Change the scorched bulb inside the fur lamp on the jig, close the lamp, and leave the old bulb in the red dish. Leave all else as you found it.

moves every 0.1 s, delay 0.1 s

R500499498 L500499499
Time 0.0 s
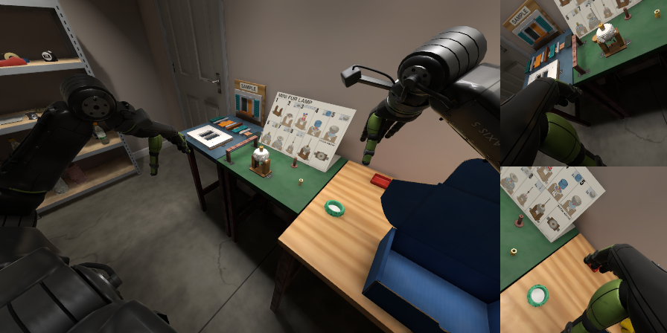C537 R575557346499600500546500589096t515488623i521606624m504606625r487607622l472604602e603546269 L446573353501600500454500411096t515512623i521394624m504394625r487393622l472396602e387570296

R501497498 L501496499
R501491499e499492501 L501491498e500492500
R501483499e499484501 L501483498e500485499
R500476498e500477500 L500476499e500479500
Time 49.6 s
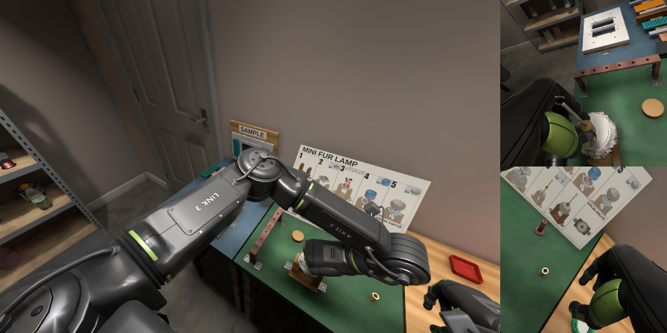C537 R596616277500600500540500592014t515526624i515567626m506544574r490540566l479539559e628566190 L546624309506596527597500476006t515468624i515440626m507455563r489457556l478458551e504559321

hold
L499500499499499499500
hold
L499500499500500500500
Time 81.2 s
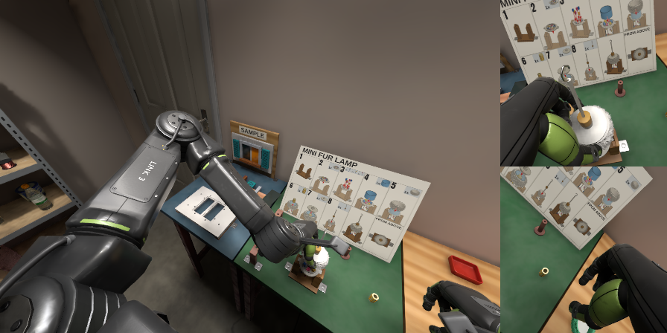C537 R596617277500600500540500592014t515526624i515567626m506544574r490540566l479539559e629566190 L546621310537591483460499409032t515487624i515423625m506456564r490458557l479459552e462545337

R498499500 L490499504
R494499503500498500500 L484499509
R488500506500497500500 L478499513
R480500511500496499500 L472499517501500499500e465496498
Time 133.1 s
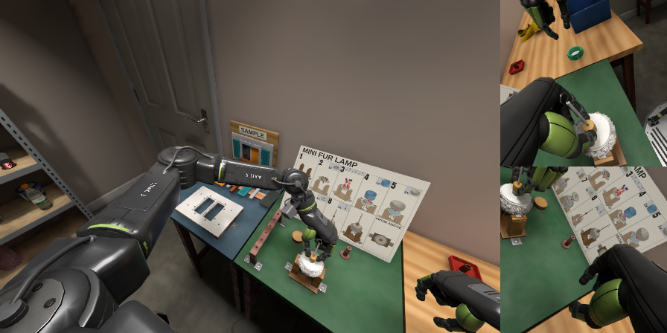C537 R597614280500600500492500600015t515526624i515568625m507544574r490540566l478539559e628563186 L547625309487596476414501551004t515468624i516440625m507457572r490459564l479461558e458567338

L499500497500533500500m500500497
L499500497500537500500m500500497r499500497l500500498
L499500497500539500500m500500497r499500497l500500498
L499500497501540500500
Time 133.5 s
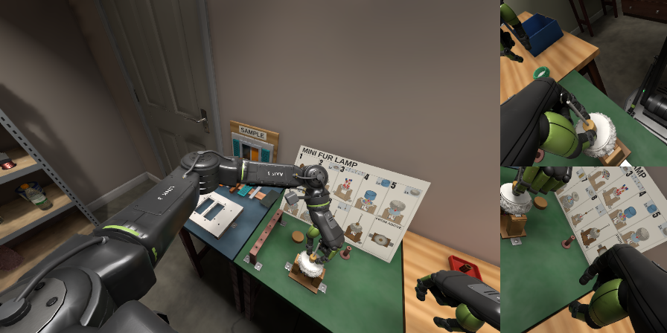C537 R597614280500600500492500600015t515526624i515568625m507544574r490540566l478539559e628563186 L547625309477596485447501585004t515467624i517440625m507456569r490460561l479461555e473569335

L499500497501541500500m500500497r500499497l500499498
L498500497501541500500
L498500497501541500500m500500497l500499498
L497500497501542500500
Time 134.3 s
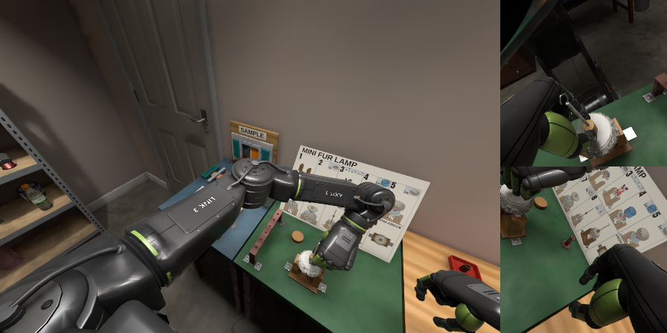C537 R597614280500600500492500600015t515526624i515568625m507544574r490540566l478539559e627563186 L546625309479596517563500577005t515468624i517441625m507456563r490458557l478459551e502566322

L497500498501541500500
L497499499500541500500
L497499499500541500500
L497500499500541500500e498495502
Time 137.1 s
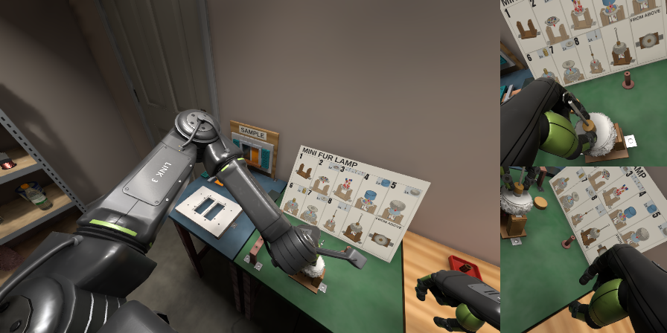C537 R597614280500600500492500600015t515526624i515568625m507544574r490540566l478539559e628563186 L546625309526596490464500407008t515470624i516438626m507455563r490457556l478459551e472544336

Lt500507500m500501504r500501504l501502505
Li499495500m500500507r500502507l500501504
Lm499500506r500501504
Lm499500506r499499503l500500502
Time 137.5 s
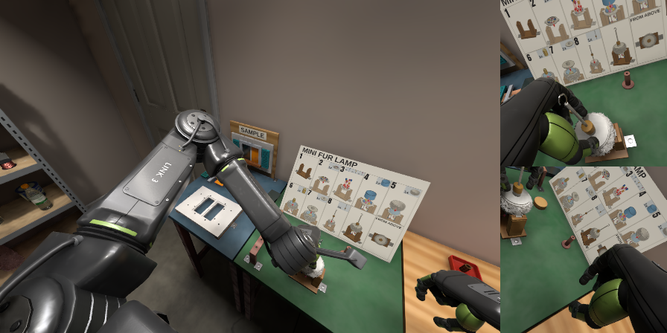C537 R597614280500600500492500600015t515526624i515568625m507544574r490540566l478539559e628563186 L546625309526596490464500407020t515477624i515429625m507456568r490459561l478460555e472544336

Lm500501504r500500502
Lm500501503r500500502
L499498500l500500502
Lr500500502
L499498500
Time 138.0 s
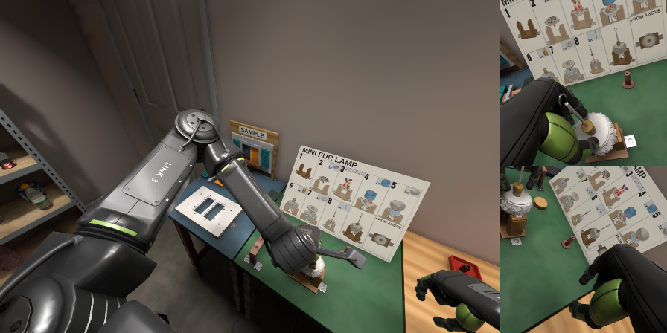C537 R597614280500600500492500600015t515526624i515568625m507544574r490540566l478539559e628563186 L546624309526596490464500407020t515478624i515429626m506457573r490459564l478460557e472544336

L498498499500496500500r500501501l501500501
L498499499500491500500r500501501
L499500498500483500500
L499499497500476500500
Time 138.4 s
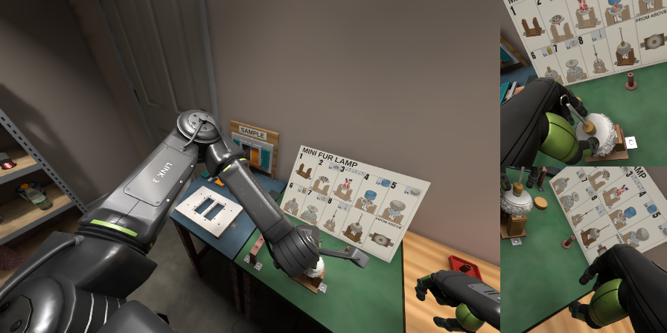C537 R597614280500600500492500600015t515526624i515568625m507544574r490540566l478539559e628563186 L546624309527596492471500404020t515478624i515429626m506457574r490460566l479460559e474545335

L499499497500471500500
L499500498500467500500
L498500497500465500500
L498499497500463500500e531512485
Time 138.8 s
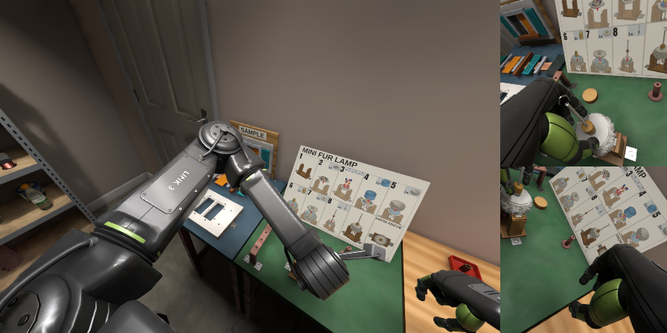C537 R597614280500600500492500600015t515526624i515568625m507544574r490540566l478539559e628563186 L546624309528596504513500401020t515478624i515429626m506457574r490460566l479460559e486550332

L499499497500461500500
L500500497500459500500e522526487
L500500498499457500500e518522488
L500500499499456500500e520506486
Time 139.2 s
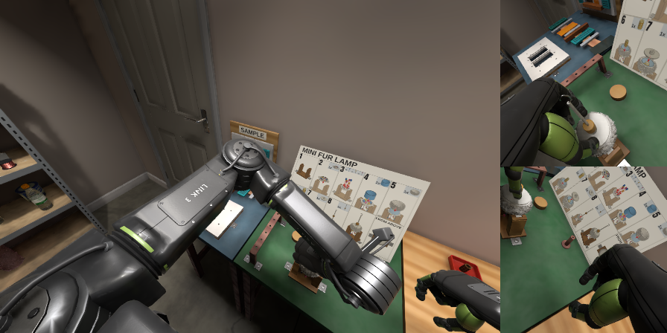C537 R597614280500600500492500600015t515526624i515568625m507544574r490540566l478539559e627563186 L546624309521596519567500425020t515478624i515429626m506457574r490460566l479460559e497558326

L501499499500454500500e518497487
L501499499500453500500e514499489
L501498499500453500500
L501499500500453499500e506508495
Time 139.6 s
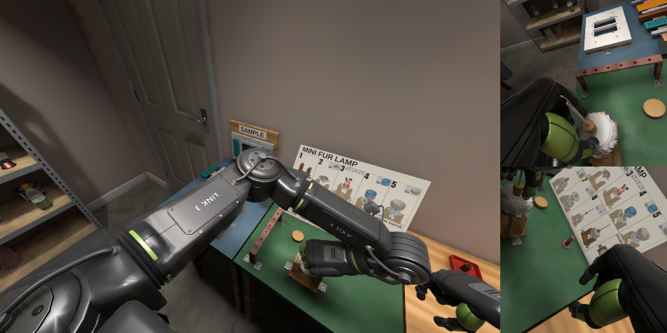C537 R597614280500600500492500600015t515526624i515568625m507544574r490540566l478539559e627563186 L546624309504596527599500486020t515478624i515429626m506457574r490460566l479460559e504559321

L501500501500452499500
L500499502500452500500
L500499502500452500500
L500499502500452499500
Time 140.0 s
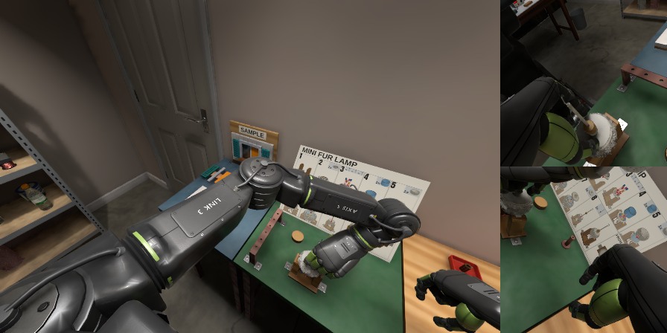C537 R596614280500600500492500600015t515526624i515568625m507544574r490540566l478539559e627564186 L546624309485596523583500555020t515478624i515429626m506457574r490460566l479460559e504564320

L499499502500452499500
L499499502500452500500
L499499503500453500500
L498499503500453500500
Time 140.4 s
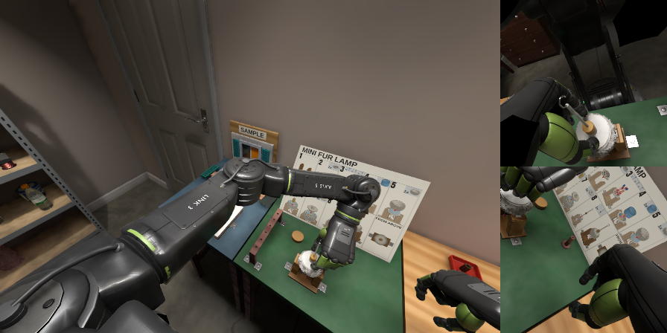C537 R597614280500600500492500600015t515526624i515568625m507544574r490540566l478539559e627563186 L546624309473596507524500597020t515478624i515429626m506457574r490460566l479460559e495567327

L498499502500452500500
L498499502500453499500
L497499502500455499500
L497499502500457499500
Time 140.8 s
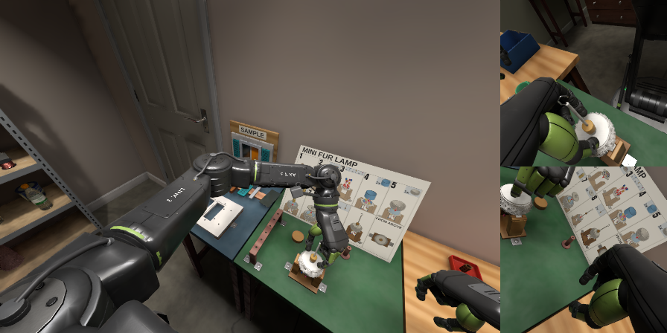C537 R597614280500600500492500600015t515526624i515568625m507544574r490540566l478539559e627563186 L547624309475596488454500589020t515478624i515429626m506457574r490460566l479460559e475569334

L497499501500462500500
L497499501500469500500
L498499500499478499500
L499499499499487499500
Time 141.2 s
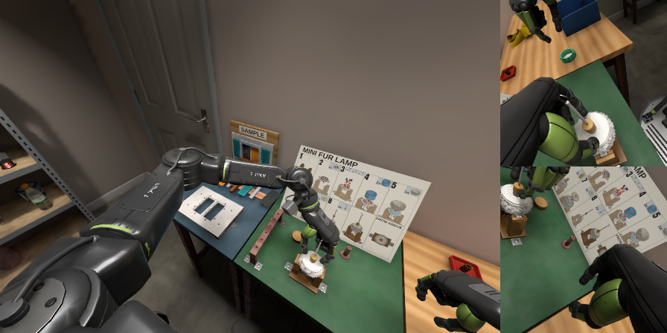C537 R597614280500600500492500600015t515526624i515568625m507544574r490540566l478539559e628563185 L547624309486596477413500550020t515478624i515429626m506457574r490460566l479460559e458567338

L499499499500494500500
hold
hold
L498499500t500495500i500506500
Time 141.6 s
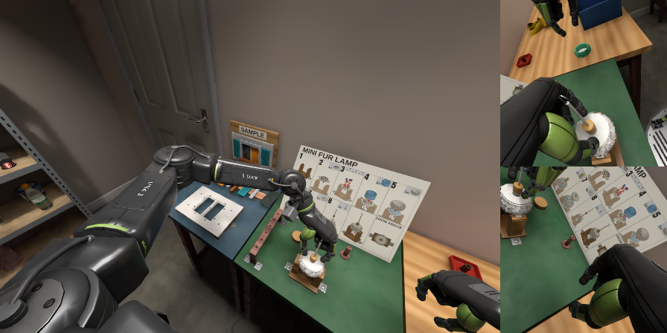C537 R597614280500600500492500600015t515526624i515568625m507544574r490540566l478539559e628563186 L547624309489596474408500539020t515478624i515429626m506457574r490460566l479460559e455566338

L498499501
Li500506500
Lt500496500i500507500
Lt500496500i500506500
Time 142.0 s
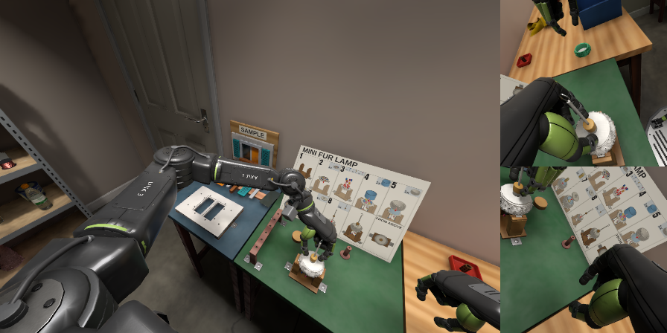C537 R597614280500600500492500600015t515526624i515568625m507544574r490540566l478539559e628563186 L546624309489596475408500539012t515473624i515435626m506457574r490460566l479460559e455566338

L499500499t500496500i501507499
L499501499t500496500i500502499
L499502500500501500500t500496500
L498501500500503500500t500498499i500505499
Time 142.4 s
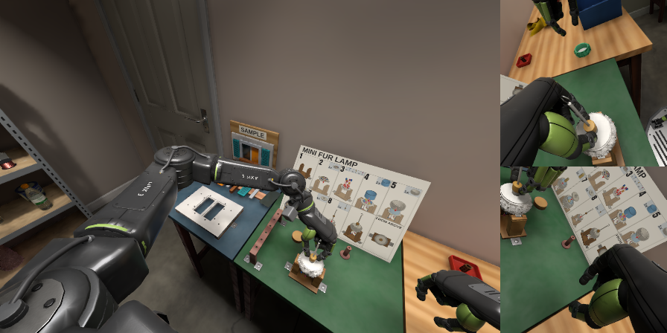C537 R597614280500600500492500600015t515526624i515568625m507544574r490540566l478539559e628563186 L547624309489596475408500539006t515469624i515439626m506457574r490460566l479460559e455567338

L498500499500507500500t501493498i502511497m500500498r500500498l500500499
L499500499500515500500t501489496i503516495m500500497r500500497l500500497
L500500499500522500500t501488496m500500497
L500500498500528500500t500487496i502515495m500500497r500500497
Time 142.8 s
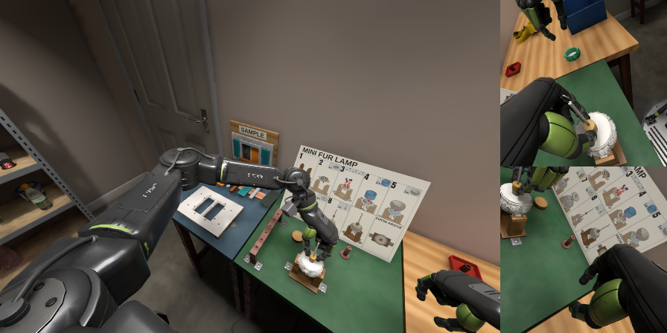C537 R597614280500600500492500600015t515526624i515568625m507544574r490540566l478539559e628563186 L547624309485596477416500554004t516468624i516441625m506456572r490460564l479460557e458568338

L499500498501533500500m500500497r500500497l501499498
L499500497501537500500m500500497l501499498
L499500497500539500500t501488496m500500497r500500497l501499498
L499500498500540500500m500500497r500500497l500500498
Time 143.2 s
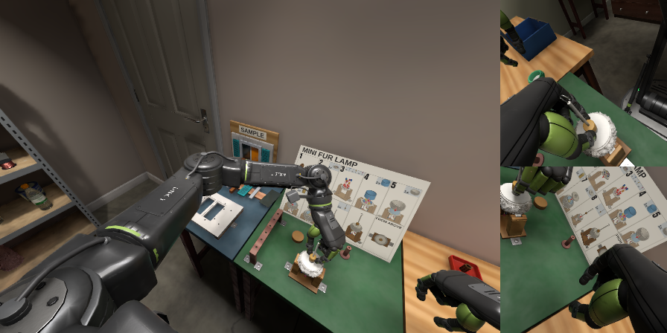C537 R597614280500600500492500600015t515526624i515568625m507544574r490540566l478539559e628563186 L547624309476596487453500588004t515468624i516441625m506456568r490460561l479460555e472570335

L498500498501541500500
L498500497501541500500m500500497r500499497l500500498
L498500497501541500500
L498500498501541500500
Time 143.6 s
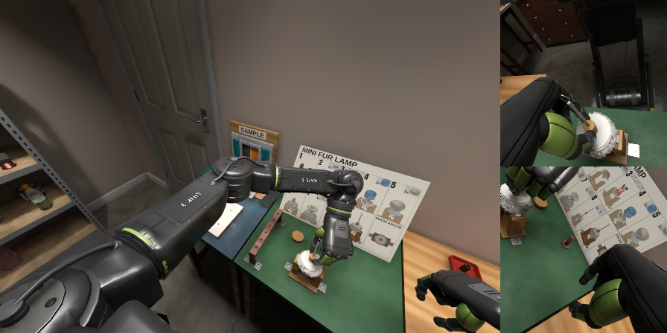C537 R597614280500600500492500600015t515526624i515568625m507544574r490540566l478539559e627563186 L547624309473596503513500599005t515468624i516441625m506456565r490460558l479459552e490569329

L497500498501542500500m500499498r499499499l500499499
L497500498501542500500
L497500498501541500500
L497500499501541500500t502487496r500498499
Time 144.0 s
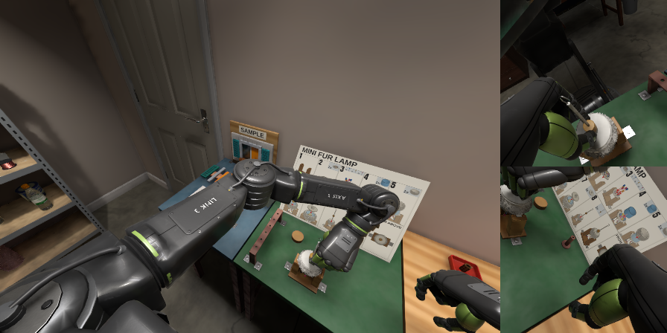C537 R596614280500600500492500600015t515526624i515568625m507544574r490540566l478539559e627563186 L546625309480596519569500572005t515468624i516441625m506455563r490459557l478458551e502566322

L497500499500541500500
L497500499500541500500
L497500499500541500500
L497500499500541500500
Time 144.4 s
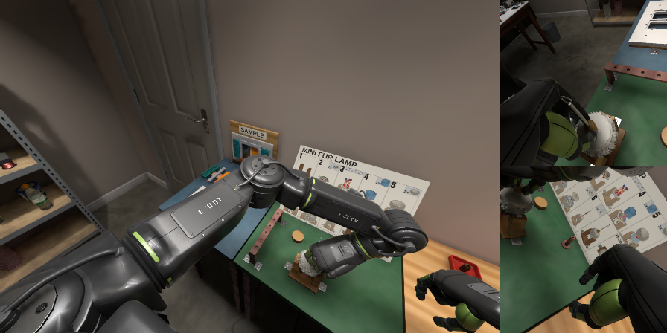C537 R597614280500600500492500600015t515526624i515568625m507544574r490540566l478539559e628564186 L546625309495596527598500518005t515468624i516441625m506455563r490457556l478458551e505562320

L497500500500541500500e494497505
L497500500500540500500e491503507
L497500500500540500500e488503509
L497500500500540500500e483506512
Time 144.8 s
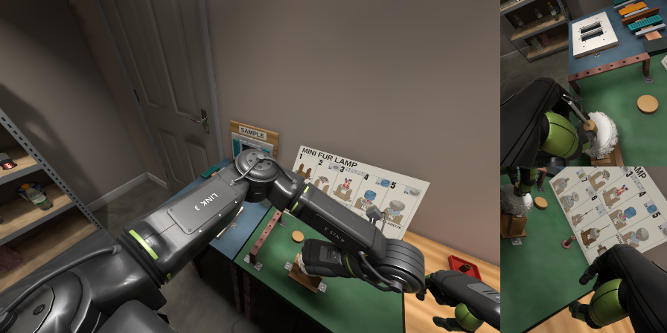C537 R597615280500600500492500600015t515526624i515568625m507544574r490540566l478539559e628564186 L546625309511596525590500457005t515468624i516441625m506455563r490457556l478458551e503560322

L498499501500539499500
L499499501500538499500
L499499501500537500500
L498500501500535500500
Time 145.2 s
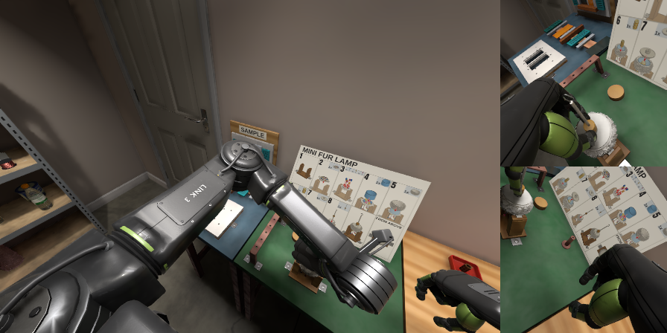C537 R597614280500600500492500600015t515526624i515568625m507544574r490540566l478539559e628563186 L546624309524596515551501414005t515468624i516441625m506455563r490457556l478458551e495557328

L499500501500534500500
L499499501500534500500
L499499501500533500500
L499500501500530500500
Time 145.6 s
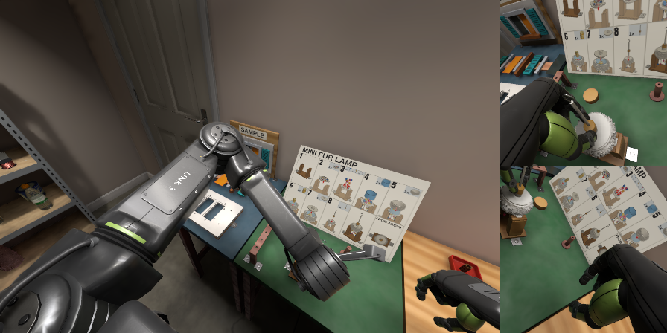C537 R597614280500600500492500600015t515526624i515568625m507544574r490540566l478539559e628563186 L546624309528596501501501400005t515468624i516441625m506455563r490457556l478458551e485550332

L500500501500526500500
L500499500499519500500
L499499500499512500500
hold
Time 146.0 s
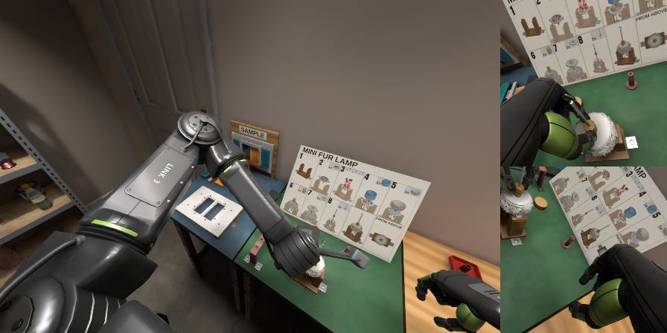C537 R597614280500600500492500600015t515526624i515568625m507544574r490540566l478539559e628563186 L546624309526596491467500406005t515468624i516441625m506455563r490457556l478458551e474545335

L499500500500501499500
hold
L499500499500500500500
Lt501490497i502511496
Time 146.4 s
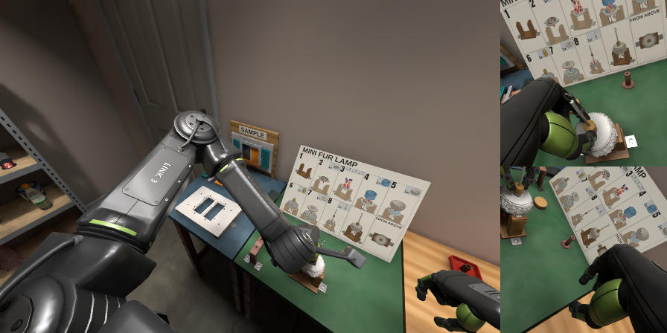C537 R597614280500600500492500600015t515526624i515568625m507544574r490540566l478539559e628563186 L546624309526596490464500407005t515468624i516441625m506455563r490457556l478458551e471545336

Lt500497499i500504499
Lt500501500i500499500
Lt500503500i499497500
Lt500505500i499495500
Lt500510500i499488499m500502503r500502504l500501501
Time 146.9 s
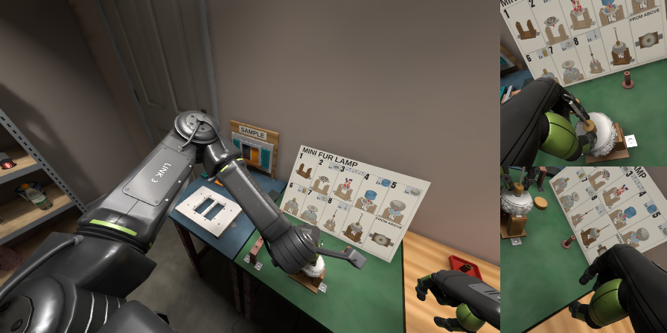C537 R597614280500600500492500600015t515526624i515568625m507544574r490540566l478539559e628563186 L546625309526596490464500407009t515471624i515439626m506455563r490457556l478458551e472545336

Lt500507501i500490500m500502505r500501503l500502505
Lt500503501i500494500m500501508r500502507l500501504
Lr500500504l500501503
L498498500m500499506r500500504l500500502
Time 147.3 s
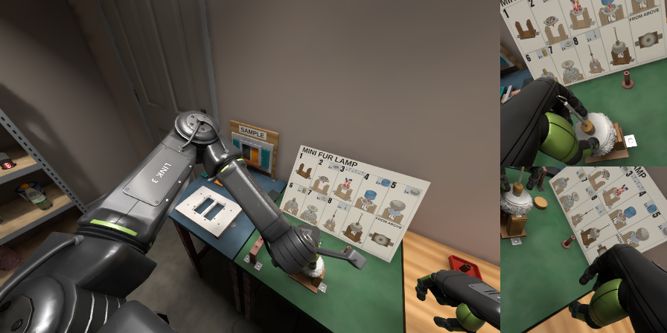C537 R597614280500600500492500600015t515526624i515568625m507544574r490540566l478539559e628563186 L546625309526596490464500407020t515478625i515429625m506457569r490459561l478460555e472545336

Lm500500502r500500502
L499497500m500500502r500500502l501500502
L499497500500499500500m500500502r500500502e502496499
L499498499500496500500r500500502l500500502e507497498
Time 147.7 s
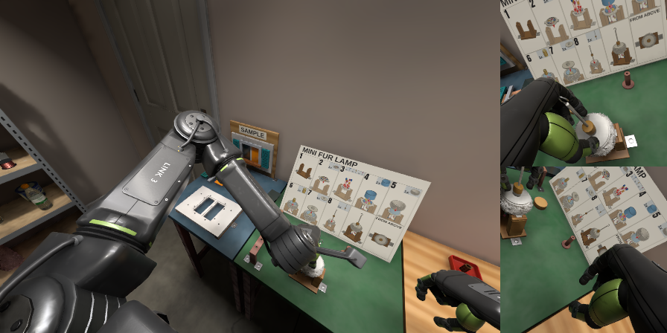C537 R597614280500600500492500600015t515526624i515568625m507544574r490540566l478539559e628563186 L546624309526596490464500407019t515477625i515429625m506457573r490459564l478460557e471545336

L499499499500491500500r500501501l500500502
L498500498500483500500r500501501
L498500497500476500500
L499499497500471500500l501501500
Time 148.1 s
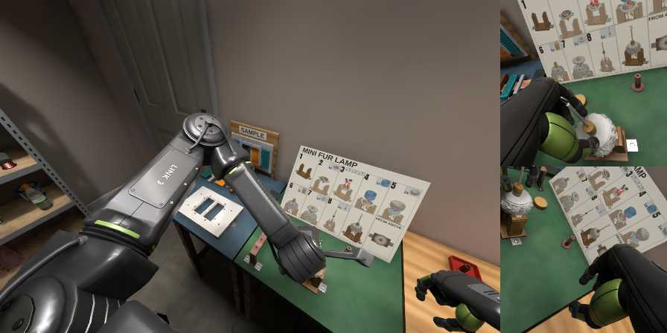C537 R597615280500600500492500600015t515526624i515568625m507544574r490540566l478539559e628563186 L546624309527596495483500402019t515477625i515429625m507457574r490460566l478460559e476546335

L499499498500467500500
L499500497500464500500
L499500497500463500500e530514486
L499500497500461500500
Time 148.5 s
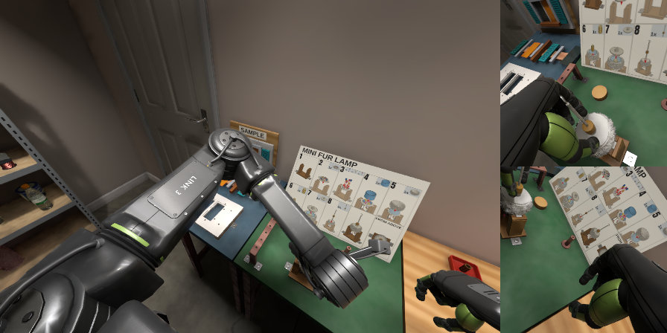C537 R597615280500600500492500600015t515526624i515568625m507544574r490540566l478539559e628563186 L546624309526596509533500406019t515477625i515429625m507457574r490460566l479461559e489552331

L499499498500459500500e522525487
L500499498500457500500e521521486
L500500498500456500500e520505486
L501499499500455499500e519498486
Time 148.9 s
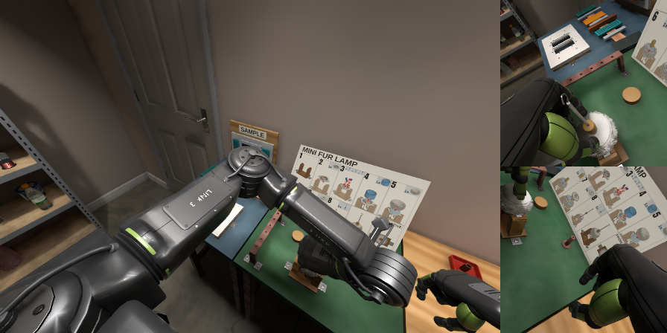C537 R597614280500600500492500600015t515526624i515568625m507544574r490540566l478539559e628564186 L546624309515596523583500444019t515477625i515429625m507457574r490460566l479461559e499560325

L501499499500453499500e516499488
L501499500500453500500
L501500500500452500500e507508494
L501499500500452499500
